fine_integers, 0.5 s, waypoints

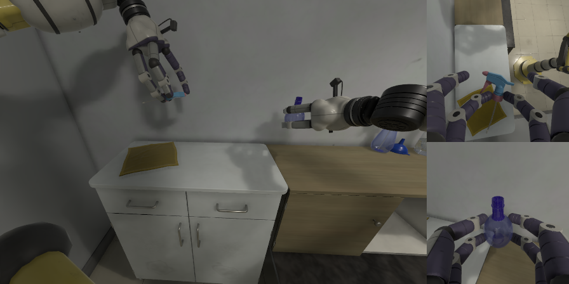R 926 12 215, 71 61 -35, 65 -76 0, 51, tips 29 -38 234, 29 39 234, -29 45 234, -29 -44 234. L 623 441 332, 3 -40 -92, -94 -31 10, 152, tips 30 90 234, 29 -88 234, -29 -26 233, -29 26 233. Camera 164 40 431, 80 40 -45, 45 -89 0
92581,1187,21474,-21600,-7948,-14930,5144,2948,-3791,23390,2948,3913,23367,-2948,4467,23373,-2948,-4395,23382,62259,44094,33244,22879,-16185,3732,15172,2951,8955,23433,2948,-8777,23418,-2948,-2605,23269,-2948,2584,23255

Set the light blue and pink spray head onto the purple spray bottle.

82693,11321,21475,-21646,-7741,-15075,3699,2948,-2642,23064,2948,2265,22918,-2948,2679,22948,-2948,-2640,22949,61093,41358,41336,20153,-14452,6704,15197,2950,8959,23437,2948,-8806,23416,-2948,-1359,22810,-2948,1357,22807
